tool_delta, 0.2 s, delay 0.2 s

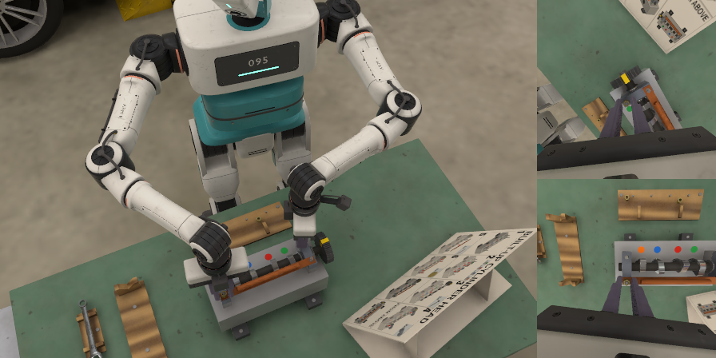R -131 1173 441, 0 100 -1, 97 0 24, 20. L 54 1176 579, 0 100 0, -1 0 -100, 20. Base. Camera 1342, -2 84 54, 100 2 0

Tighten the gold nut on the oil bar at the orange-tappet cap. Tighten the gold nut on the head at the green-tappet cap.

R500500500499500488480 L500500500500500488480 B500500500
